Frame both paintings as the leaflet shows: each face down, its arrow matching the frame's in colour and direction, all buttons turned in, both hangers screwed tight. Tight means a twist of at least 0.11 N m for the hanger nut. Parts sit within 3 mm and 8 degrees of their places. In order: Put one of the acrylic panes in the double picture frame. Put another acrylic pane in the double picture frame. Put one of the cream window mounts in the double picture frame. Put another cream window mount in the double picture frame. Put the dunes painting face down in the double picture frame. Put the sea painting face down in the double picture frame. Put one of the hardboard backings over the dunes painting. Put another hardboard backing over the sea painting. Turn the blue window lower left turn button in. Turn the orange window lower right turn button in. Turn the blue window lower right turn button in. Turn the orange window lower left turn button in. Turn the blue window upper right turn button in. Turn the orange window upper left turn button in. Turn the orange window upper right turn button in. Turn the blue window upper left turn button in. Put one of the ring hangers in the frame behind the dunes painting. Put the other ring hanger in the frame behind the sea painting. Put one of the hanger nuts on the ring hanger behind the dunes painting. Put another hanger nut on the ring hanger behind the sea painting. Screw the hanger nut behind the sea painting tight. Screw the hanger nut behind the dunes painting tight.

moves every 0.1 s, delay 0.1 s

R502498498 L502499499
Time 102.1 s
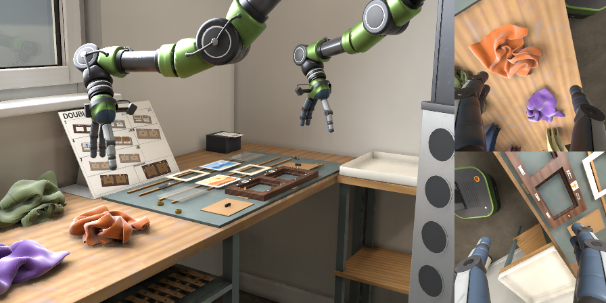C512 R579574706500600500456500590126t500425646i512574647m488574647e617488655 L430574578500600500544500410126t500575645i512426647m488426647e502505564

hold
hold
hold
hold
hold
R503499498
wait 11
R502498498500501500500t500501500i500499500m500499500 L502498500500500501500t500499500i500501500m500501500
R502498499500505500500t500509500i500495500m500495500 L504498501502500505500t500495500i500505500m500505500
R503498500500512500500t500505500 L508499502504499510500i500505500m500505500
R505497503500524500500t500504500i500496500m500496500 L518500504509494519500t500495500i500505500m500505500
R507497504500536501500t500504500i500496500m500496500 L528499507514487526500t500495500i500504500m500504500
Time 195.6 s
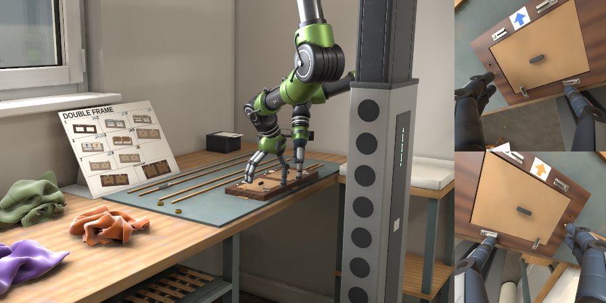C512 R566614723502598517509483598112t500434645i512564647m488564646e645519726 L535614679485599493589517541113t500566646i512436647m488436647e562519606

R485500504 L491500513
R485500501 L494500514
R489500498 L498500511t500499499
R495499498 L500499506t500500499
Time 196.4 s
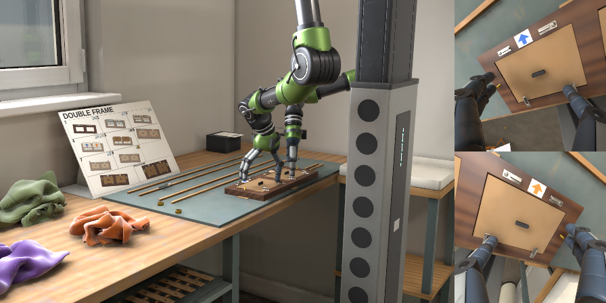C512 R561613726502598517509483598110t500436646i512564647m488564646e640521726 L531613684484599493590517541110t500564645i512436647m488436647e560521611

R458497531t500499500 L457497528
R452499535 L451499533
R450500536t500501500 L450499534
R453499535 L452499533
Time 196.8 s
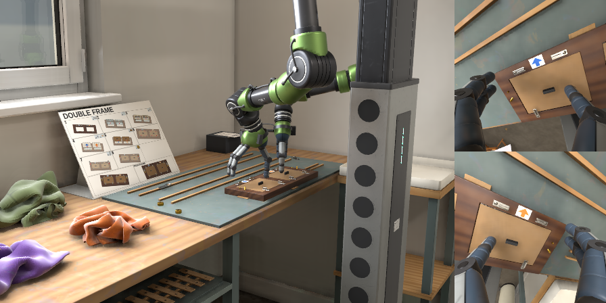C512 R552612732501599517509483598112t500434645i512564647m488564646e630524724 L521611690485599493589517541113t500566645i512436647m488436647e558524621

R467499525 L466499523t500499500
L481499513
R494499505
hold
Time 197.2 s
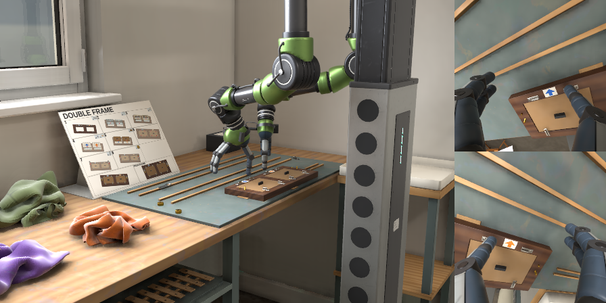C512 R538612743502599517509483598111t500435645i512564647m488564646e617526726 L507611700485599492590517541112t500565645i512436647m488436647e551526632

hold
hold
R500505500 L500505500
R501510499 L500510500
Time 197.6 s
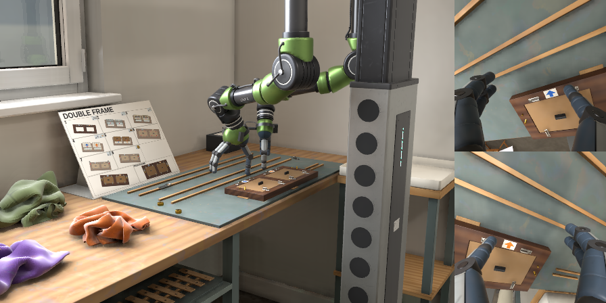C512 R538612743502598517509483598111t500435645i512564647m488564646e616526726 L506611700485599493589517541111t500565645i512436647m488436647e550526633

R502510499 L502510498
R504506498 L503506497
R509502496 L507502493
R513500494 L510500490
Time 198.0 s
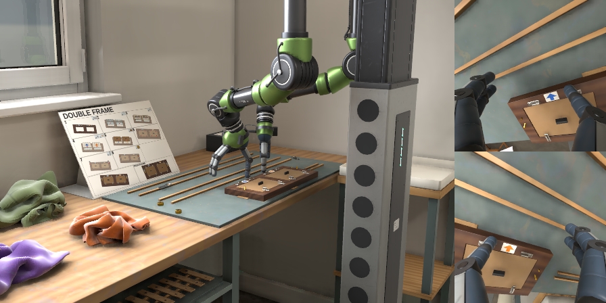C512 R538614743502598517509483598111t500435645i512564647m488564646e616526727 L506614700485599492589517541111t500565645i512436647m488436647e550526633

R514500491 L513500490
R514500489t500499500 L515500491t500501500
R510500487 L515500495
R506500487 L514500499
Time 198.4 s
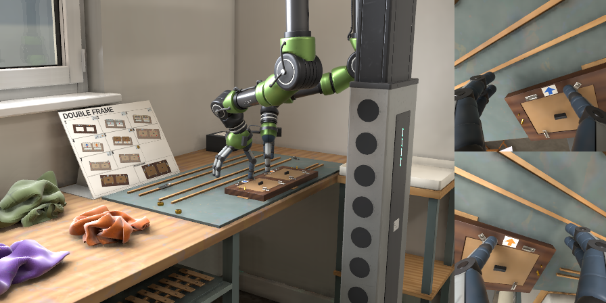C512 R541615741502598517510483598111t500436646i512564647m488564646e619525726 L510614697484599493589517541111t500564645i512436647m488436647e552525630

R503500489t500498500 L511500501t500502500
R501499493 L506499501
R501494499t500496499 L502494499t500505499
R503489505t500494498 L496489495
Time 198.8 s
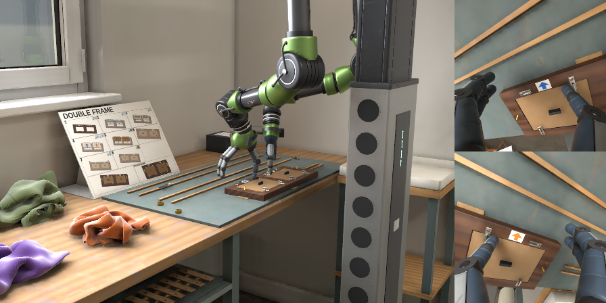C512 R543614738502598517509482598108t500439647i512564647m488564646e621525726 L513614697484598492589517541108t500561647i512436647m488436647e553525628

R506489521t500493498 L483489487t500507499
R510493537t500497499 L468493479t500502500
R511497549t500501500 L457497473t500499500
R511500552 L455500472
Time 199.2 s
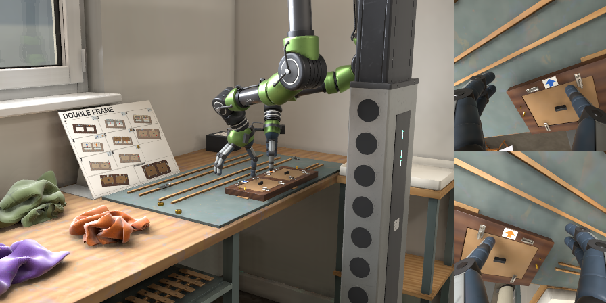C512 R544612743501599517509483598114t500433645i512564647m488564646e622525724 L509612694485599493589517541114t500568645i512436647m488436647e555525628

R508505539 L466505479t500498500
R505509522 L481509488
R504509508 L494509494
R504506500 L502506497
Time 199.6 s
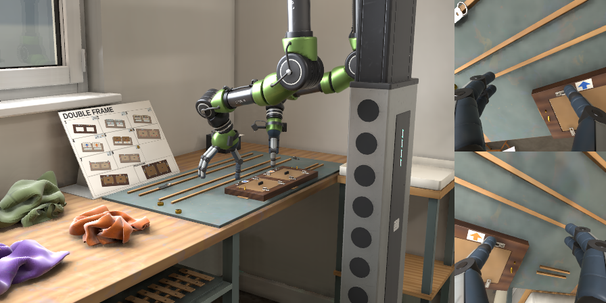C512 R547613756501599517509483598112t500434645i512564647m488564646e618525724 L497613687485599493590516541112t500565646i512436647m488436647e553525632

R507503494 L508503496
R510501490 L512501494
R513500489 L513500491
R515500491 L513500489
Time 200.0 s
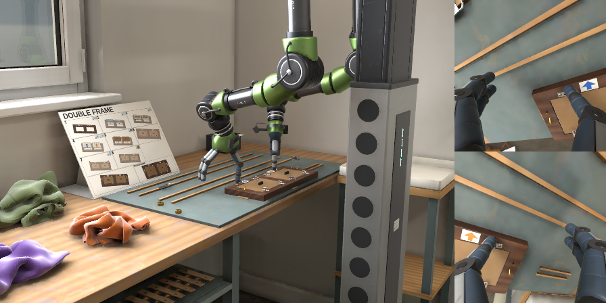C512 R548615756502598517510483598112t500435645i512564647m488564646e619525723 L498614686485599493589517541111t500565646i512436647m488436647e554525632

R515500495 L510499487
R514500499t500500501 L506499487
R511500501 L503500489
R507499501 L501499494
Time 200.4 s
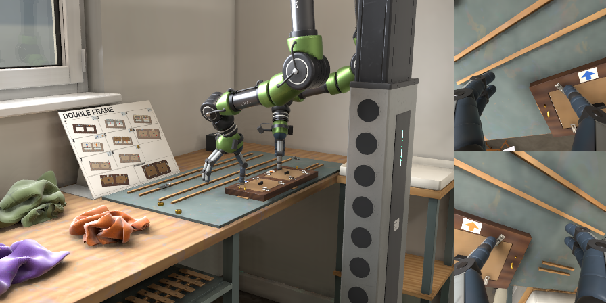C512 R553615754501598517510483598112t500435645i512564647m488564646e623525721 L502614682485599493589517541112t500565646i512436647m488436647e558525629

R501494499 L502494499
R498489495 L504489503
R498489489t500502500 L510489505
R501492481499500500500t500501500 L518493505501500499500
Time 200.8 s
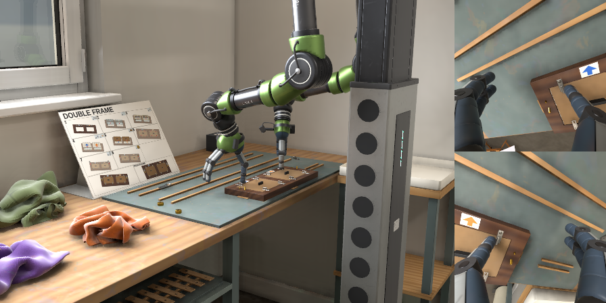C512 R554613754501598517510483598112t500434646i512564647m488564646e624524720 L502613681484599493589517541112t500565645i512436647m488436647e559524628

R504496468497500500500 L531496507501500498500
R506498457496500500500 L542498509502500497500
R506498448496500501500 L551498512502500496500
R507498444495500501500 L555498512502500496500
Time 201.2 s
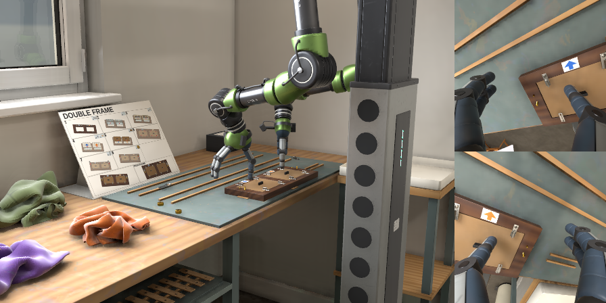C512 R554611745502599515510484598111t500435646i512564647m488564646e628524720 L510611683486599493590516542112t500565645i512436647m488436647e561524624

R506498447495500501500 L552498512502500496500
R506499452 L547498511502500496500
R504499463496500501500 L536499508502500496500
R503500475 L524499505
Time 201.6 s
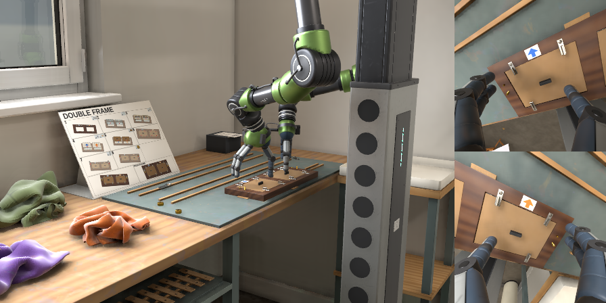C512 R556611728501599511510489599111t500435646i512564647m488564646e636522723 L527611687490599495590512542112t500565646i512436647m488436647e561522616

R501499486 L513500503
hold
hold
hold
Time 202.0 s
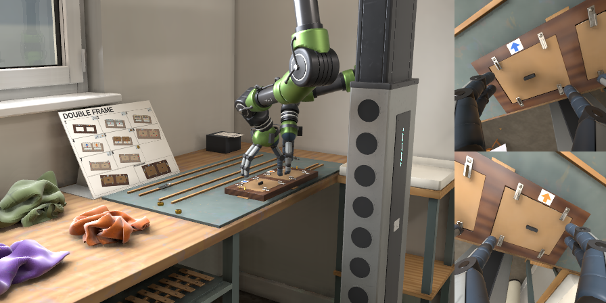C512 R557611722501600509510491599111t500435646i512564647m488564646e638522725 L533611689492600496590509542112t500565646i512436647m488436647e560521613

hold
R502498507500502500500t500507499i500492500m500491500 L493498500501495500500t500492500i500508500m500508500
R504497516499506500500t500511499i500488500m500487500 L484496501501488500500t500488500i500512500m500511500
R507495533499513501500t500511500i500488500m500487500 L467495502502476500500t500488500i500512500m500511500
R511496549498519501500t500512500i500488500m500487500 L452495503502465500500t500488500i500512500m500511500
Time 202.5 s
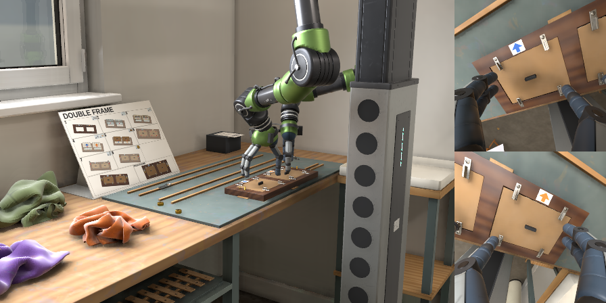C512 R557610723501600509512491599098t500441645i512557647m488557646e638522724 L531610689492600496588508546099t500559646i512442647m488442647e561521614

R514496564498525502500t500512497i500488497m500487495 L440496503502456500500t500488497i500512497m500511498
R515497572498528502500t500512494i500488493m500487491 L433497503503451500500t500488493i500512493m500511495
R516499577498530502500t500513487i500487487m500486485 L429499503503448500500t500487487i500513487m500512489
R517501579499531501500t500512487i500488487m500489489 L428501503503447500500t500488487i500512487m500513486
